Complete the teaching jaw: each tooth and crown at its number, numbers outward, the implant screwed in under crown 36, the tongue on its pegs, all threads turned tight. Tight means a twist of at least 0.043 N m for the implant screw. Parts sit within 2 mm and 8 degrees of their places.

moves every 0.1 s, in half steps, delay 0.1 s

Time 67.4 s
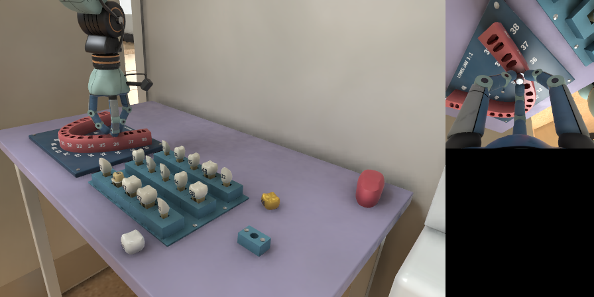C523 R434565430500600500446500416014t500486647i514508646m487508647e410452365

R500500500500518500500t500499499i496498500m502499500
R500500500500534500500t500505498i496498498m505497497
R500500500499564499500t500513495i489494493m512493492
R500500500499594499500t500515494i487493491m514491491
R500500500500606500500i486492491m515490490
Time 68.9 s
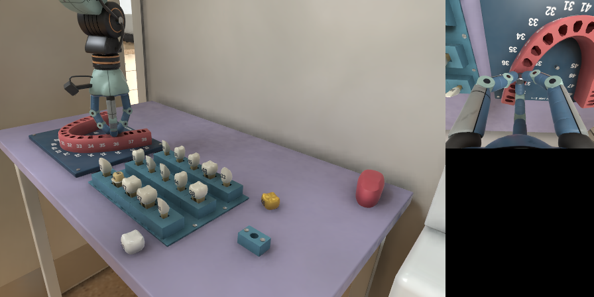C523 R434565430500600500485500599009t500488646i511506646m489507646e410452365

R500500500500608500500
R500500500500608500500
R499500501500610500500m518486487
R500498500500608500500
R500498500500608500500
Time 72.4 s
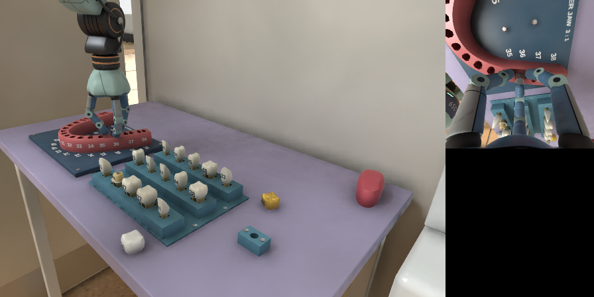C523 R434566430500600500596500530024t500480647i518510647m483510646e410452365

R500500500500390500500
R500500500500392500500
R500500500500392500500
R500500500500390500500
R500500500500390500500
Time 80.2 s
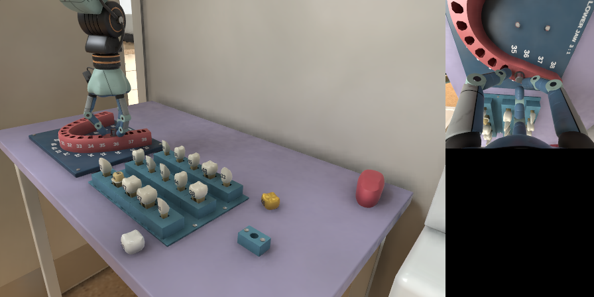C523 R434565430500600500593500537028t500476647i507512643m477513646e410452365

R497500500i510499504m495503501
R500484500i510499503m495503501
R501468499i507499501m495503500
R503452494500496500500i505501500m495503500
R507446487500492500500i503502500m496503500
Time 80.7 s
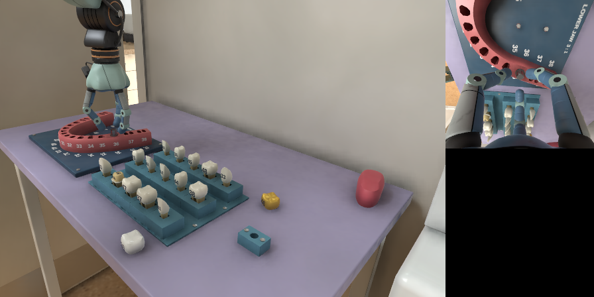C523 R434559430500600500592500539039t500476647i519510647m469518647e409450362

R515458467500480500500m497502500
R526472447500468500500
R531486439500462500500
R530496437500462500500
R531500436499462499500
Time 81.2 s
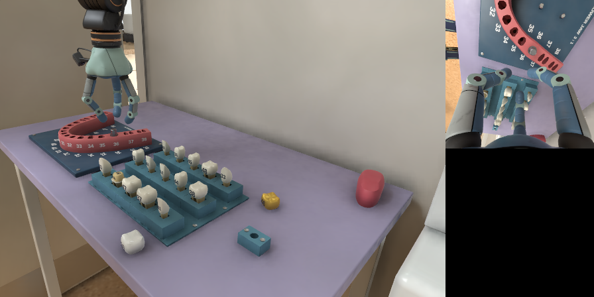C523 R441553417500600501578500563043t500476647i521512647m466520647e408444351

R531500436499462499500
R531498436500462500500
R530500434500462500500
R530500434499462499500
R533500434499462499500
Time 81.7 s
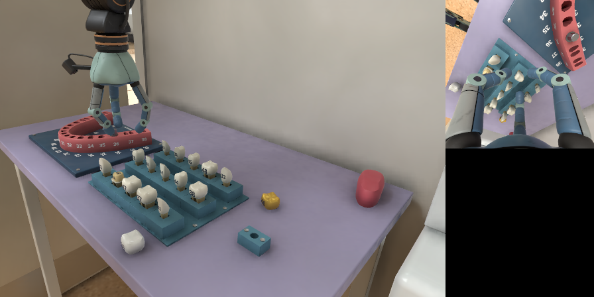C523 R449553399500600501551499586043t500476647i521512647m466520647e407440342

R531500436497462500500
R531500436499462499500
R531500436500462500500
R530500437500462500500
R531500436499462499500
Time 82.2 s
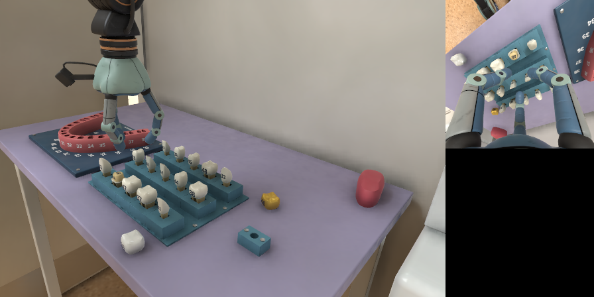C523 R458553381499600501517499599043t500476647i521512647m466520647e406438335

R531502436499462499500
R531506436499462499500
R529514439499462499500
R526530447499462499500
R520544459499466499500
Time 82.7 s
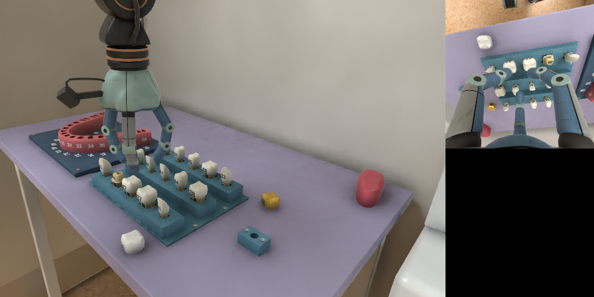C523 R466556365500600501481499598043t500476647i521512647m466520647e408438333

R512552476499478499500
R503552491
R500540500
R500528500
R500514500
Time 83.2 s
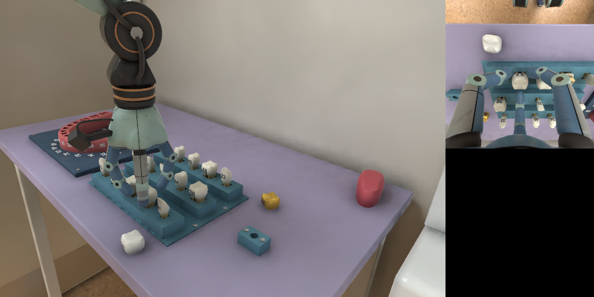C523 R467568362500600500471500596043t500476647i521512647m466520647e416441336

hold
hold
Rt500505500i497498500m504497500
hold
Rt500506500i496498500m504497500
Ri496498500m504498500
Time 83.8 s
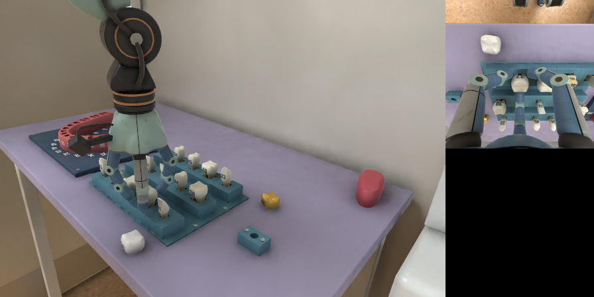C523 R467568362500600500471500596036t500480647i519510647m469518647e416441336

Rm504498500
Rm505498500
Rm504498500
Ri499500500m505497500
Rt500501499i497500499
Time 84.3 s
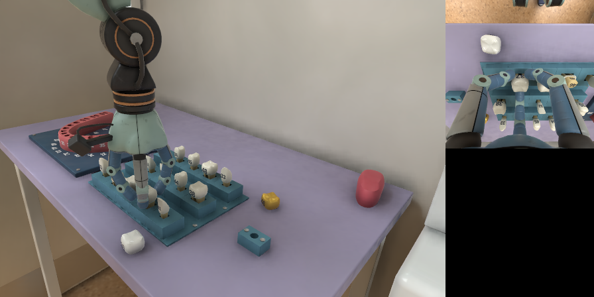C523 R467568362500600500471500596029t500482647i516509647m473516647e416441336

Rt500502499i496500499m506496499
Rt500503499i495499498m507496498
Ri494499498
R500498500t500504499
R500486500i494500498
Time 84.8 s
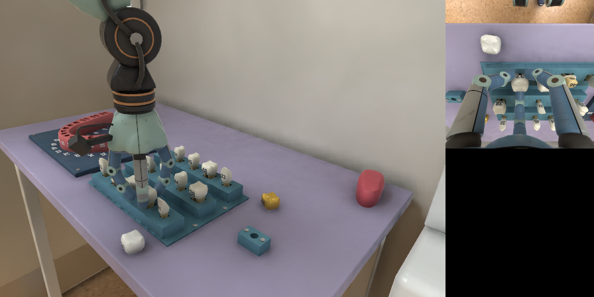C523 R467568362500600500471500596028t500483647i515509647m474515648e416441336

R500472500500498500500
R500454500500494500500
R499442504500488500500
R493436519500476500500
R487438537500468500500
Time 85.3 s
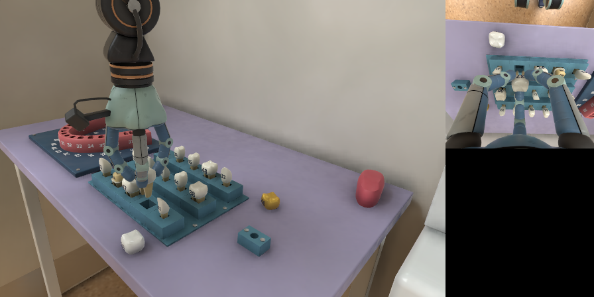C523 R467555363501600501462500592027t500483647i515509647m474515648e408437332

R480456558499464501500
R475476575499464501500
R472492584501464501500
R471498585501464501500
R472502584501464501500
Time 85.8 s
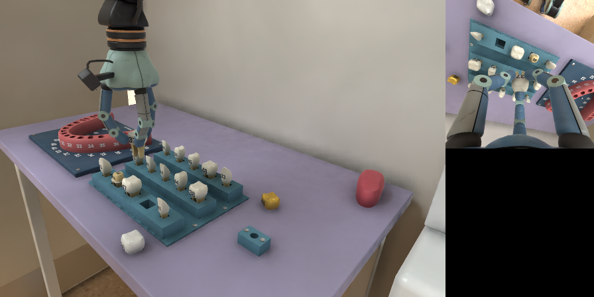C523 R460549383500600500433500574027t500483647i515509647m474515648e407438336

R472502587501464501500
R471502585501464501500
R471502585503464500500
R472500584503466500500
R471500585500464500500
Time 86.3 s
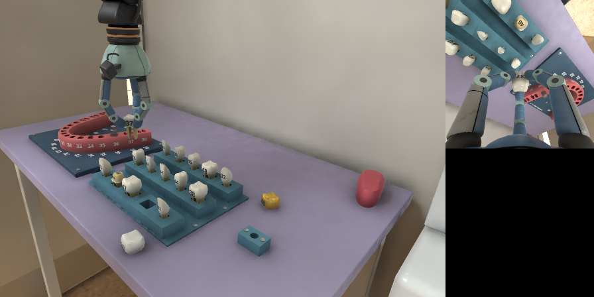C523 R452549406500600500412500548027t500483647i515509647m474515648e410442346

R471502585500464500500
R473502583503464500500
R476500574503464500500
R477500564501464501500
R483502553501466501500
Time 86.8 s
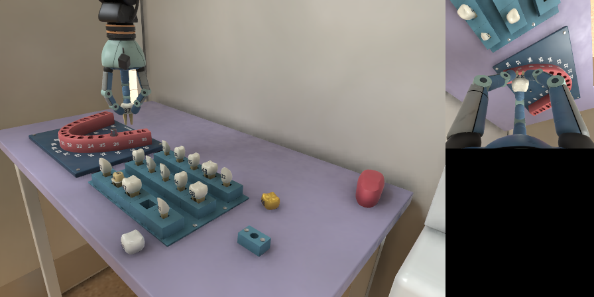C523 R445549427500600500401500515027t500483647i515509647m474515648e411448358

R487502540503468500500
R492500520503480500500
hold
hold
R503500500500500500500
